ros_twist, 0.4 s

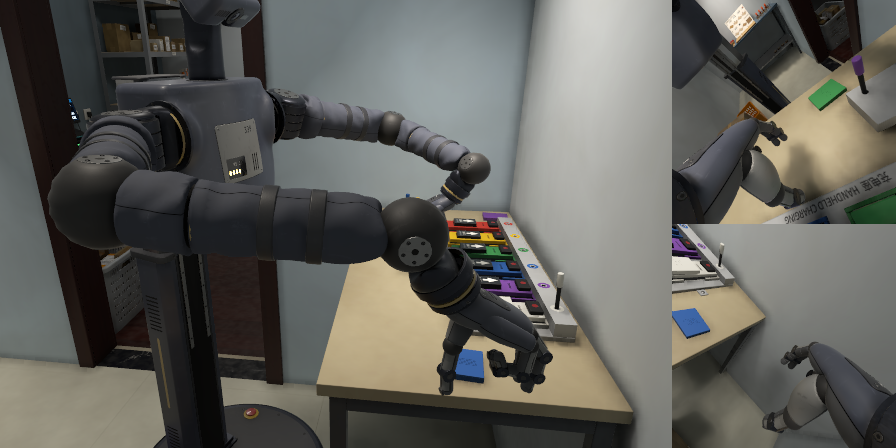R 671 -261 983, 0 -1 -100, 82 57 0, 79, tips 15 0 125, 24 93 126, 6 94 126, -10 40 66, -21 39 60. L 415 322 896, 1 0 -100, 93 37 1, 76, tips 15 -1 124, 24 -92 125, 6 -92 125, -10 -41 66, -22 -39 60. Base. Camera 730 -745 1346, -44 83 -34, 89 46 -1

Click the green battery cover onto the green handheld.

right_twist: {linear: {x: 0.000, y: 0.000, z: 0.000}, angular: {x: 0.00, y: 0.00, z: 0.00}}
right_gripper: {position: 0.080}
right_thumb: {thumb_x: 0.000, thumb_y: 0.000, thumb_z: 0.000}
right_index: {index_x: 0.000, index_y: 0.000, index_z: 0.000}
right_middle: {middle_x: 0.000, middle_y: 0.000, middle_z: 0.000}
right_ring: {ring_x: 0.000, ring_y: 0.000, ring_z: 0.000}
right_little: {little_x: 0.000, little_y: 0.000, little_z: 0.000}
left_twist: {linear: {x: -0.269, y: 0.125, z: 0.001}, angular: {x: 0.01, y: 0.00, z: 0.08}}
left_gripper: {position: 0.076}
left_thumb: {thumb_x: 0.000, thumb_y: 0.000, thumb_z: 0.000}
left_index: {index_x: 0.000, index_y: 0.000, index_z: 0.000}
left_middle: {middle_x: 0.000, middle_y: 0.000, middle_z: 0.000}
left_ring: {ring_x: 0.000, ring_y: 0.000, ring_z: 0.000}
left_little: {little_x: 0.000, little_y: 0.000, little_z: 0.000}
cmd_vel: {linear: {x: 0.000, y: 0.000}, angular: {z: 0.000}}
